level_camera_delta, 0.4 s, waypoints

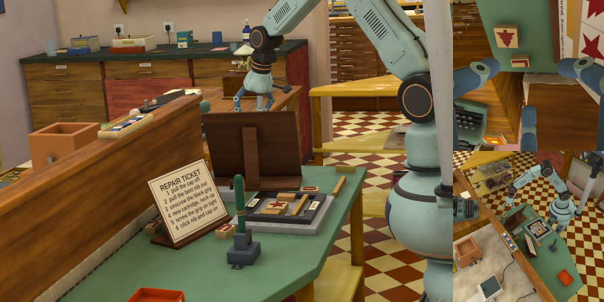R 48 460 2045, -20 96 19, -79 -5 -62, 65, tips 0 -41 147, 35 21 146, -35 21 146. Base. Camera 650, -2 26 96, 100 8 0

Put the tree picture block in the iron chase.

R488596562491457478501t500500500i500500500m500500500 B500499500
